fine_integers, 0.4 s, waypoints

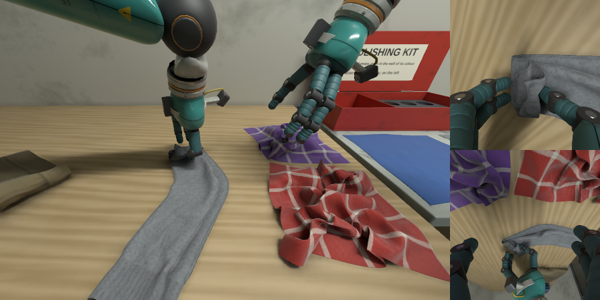R 484 -110 948, -1 48 -88, -100 0 1, 125, tips 0 -72 146, 12 71 146, -12 71 147. L 520 87 859, 32 18 -93, -83 -42 -37, 35, tips 0 27 146, 12 -26 147, -12 -26 146. Base. Head 0 33. Camera 197 0 1055, 84 0 -54, 0 -100 0
48360,-10977,94831,-19462,19485,5000,12523,0,-7179,14580,1152,7053,14639,-1151,7054,14660,51993,8679,85912,-23910,14625,-2672,3527,0,2661,14567,1151,-2577,14692,-1152,-2575,14644,0,0,0,-5,5757

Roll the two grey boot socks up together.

48360,-10980,94824,-19463,19486,5001,12577,0,-7202,14515,1151,7106,14670,-1152,7045,14668,51442,8433,85765,-25349,15512,-1339,3449,0,2731,14525,1152,-2548,14702,-1151,-2596,14633,0,0,0,4,5757
